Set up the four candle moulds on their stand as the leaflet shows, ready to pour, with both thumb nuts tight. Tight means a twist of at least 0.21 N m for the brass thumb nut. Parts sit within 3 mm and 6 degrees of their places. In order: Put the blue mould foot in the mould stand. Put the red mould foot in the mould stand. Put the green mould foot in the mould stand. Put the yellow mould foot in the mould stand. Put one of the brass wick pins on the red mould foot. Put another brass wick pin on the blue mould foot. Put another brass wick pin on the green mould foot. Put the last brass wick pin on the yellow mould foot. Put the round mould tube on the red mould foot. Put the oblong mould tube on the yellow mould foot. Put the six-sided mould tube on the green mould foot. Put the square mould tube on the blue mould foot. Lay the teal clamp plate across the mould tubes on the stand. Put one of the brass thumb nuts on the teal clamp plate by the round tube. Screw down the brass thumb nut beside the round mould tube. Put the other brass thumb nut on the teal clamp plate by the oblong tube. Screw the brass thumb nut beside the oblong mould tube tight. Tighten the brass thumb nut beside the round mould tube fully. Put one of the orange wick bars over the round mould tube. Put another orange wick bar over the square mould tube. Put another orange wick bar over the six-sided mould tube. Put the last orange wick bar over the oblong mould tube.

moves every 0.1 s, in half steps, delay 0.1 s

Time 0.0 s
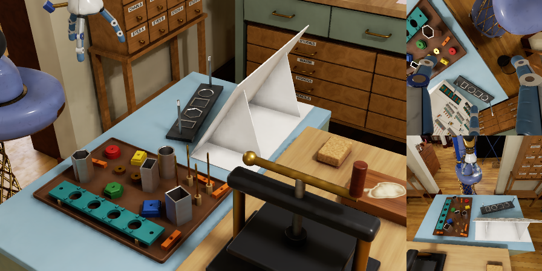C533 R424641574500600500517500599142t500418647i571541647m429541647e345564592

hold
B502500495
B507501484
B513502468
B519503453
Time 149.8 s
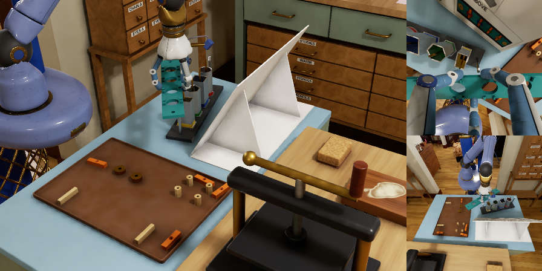C533 R482671574500600500447500415054t500469645i525508643m457524647e416591620

R547482593502530500500
R547488591502530500500
R544500585502528500500
R528528557502520500500i483505495
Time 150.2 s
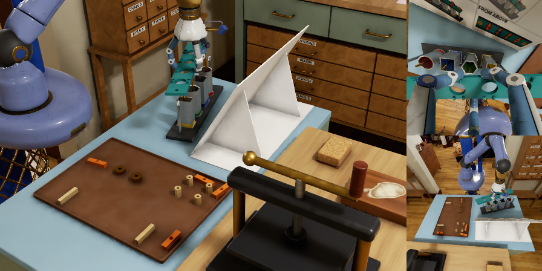C533 R492668594500600501430500429054t500469645i524508643m457524647e418598626

R511550525
R504550504
R500534498500500498500e507516511
R498516498e503510508
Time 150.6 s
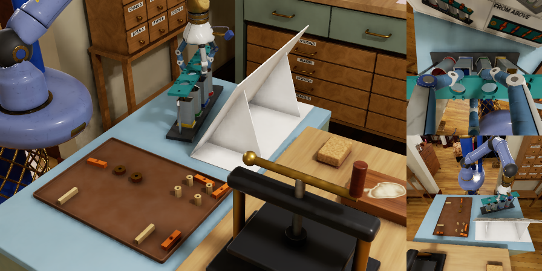C533 R495676599499600501426500433054t500470645i524509643m456524647e420601628

hold
hold
Ri483506495
hold
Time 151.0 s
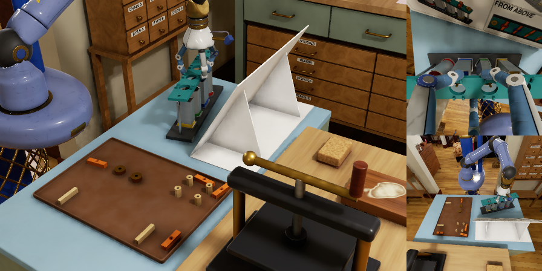C533 R495679599500600501426501433054t500470645i524509643m456524647e420603630

hold
hold
R500498500502502502500
hold
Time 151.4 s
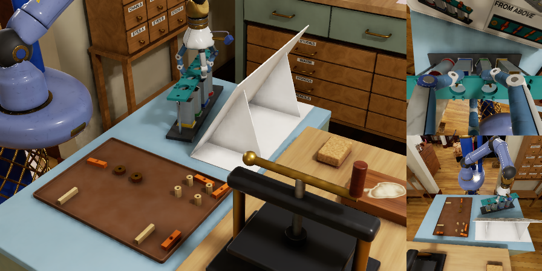C533 R495679599500600501426501433054t500470644i523510643m455524647e421603629

R500500498502502502500
R500500498
R500500498502502504500t500509497m534480489
R500500498
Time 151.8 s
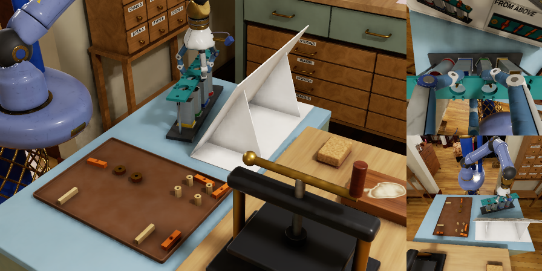C533 R495679599499600502425501434054t500470644i523510643m455524647e421603629

R500500498
R500500500500502502500
hold
Rm535481489
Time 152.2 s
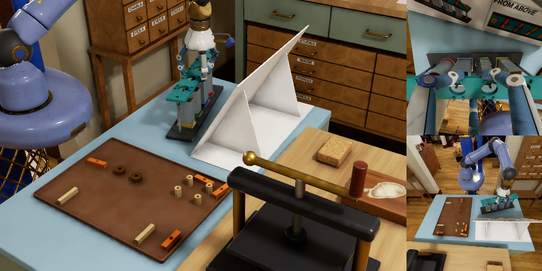C533 R495680599497600503424499435054t500470644i523510643m455524647e423604628

hold
hold
hold
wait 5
R498500500502498500500
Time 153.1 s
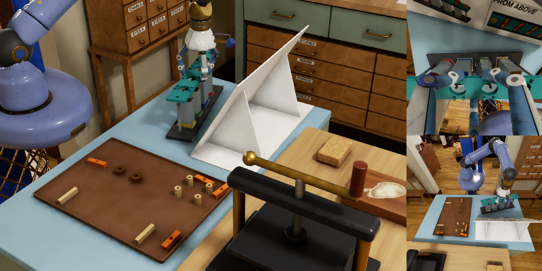C533 R495680599496600503424499435054t500470644i523510643m456525647e423604628

R498502500
R500506498500498500500
R500508498
R500508500t500507497i484506495m535481489
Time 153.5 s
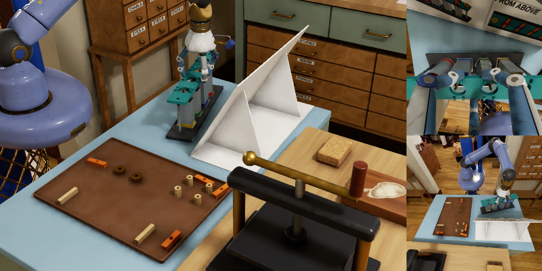C533 R495682599496600503425499434054t500471644i523510643m456525647e423605628

R498506500
R500508500
R500508500
R500508500
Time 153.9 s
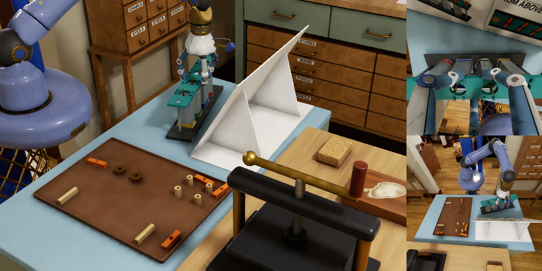C533 R495683599496600503425499434054t500471644i523510643m456525647e423605628

R498508500
R498508498
R498508500
R500508500
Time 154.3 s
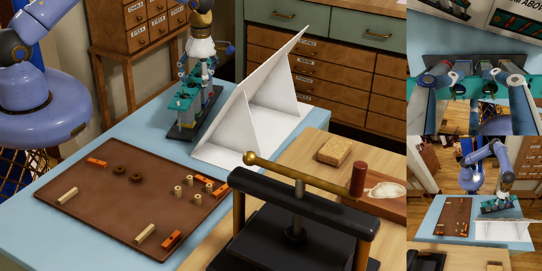C533 R495686599497600503425499434054t500471644i523510643m456525647e424606629

R500506500
R500496500
hold
hold
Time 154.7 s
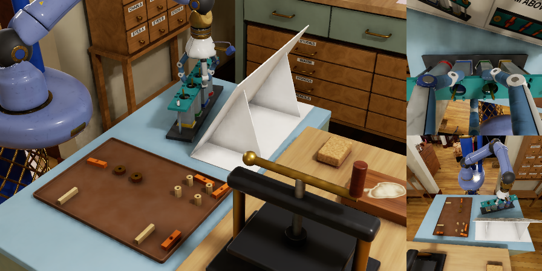C533 R495686599496600503425499434054t500471644i523510643m456525647e424606628

R498498500
Rt500506499
hold
hold
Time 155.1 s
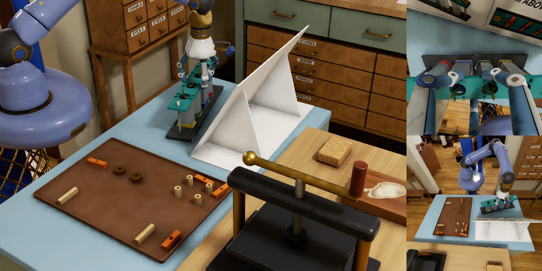C533 R495686599496600503424499434054t500470644i523510643m456525647e424606628

R502498498
R502500498
R500500502
R496500502
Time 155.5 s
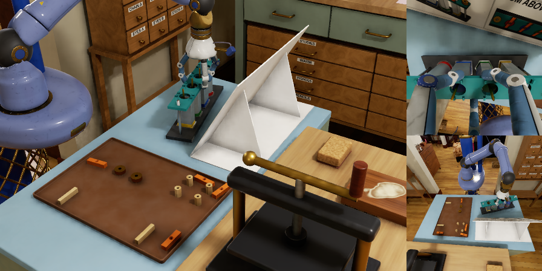C533 R495686599496600503425499434054t500470645i523510643m456525647e424606628

R494500499
hold
R498498496
hold
R500498498i484506496m535482488
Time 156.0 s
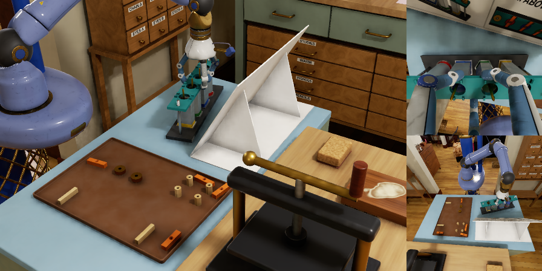C533 R495686599496600503425499434054t500470645i523510643m456525647e424606628

R500498500
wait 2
R500500500t500504499i492502498m520490496
Rt500501500i499500500m502499500
Rt500499500i501501500m499500500
Rt500498500i501501500m499500500
R498500500t500497500i502502500m500501500
Rt500497500i502502500m499501500
Rt500486501i512510502m494504500
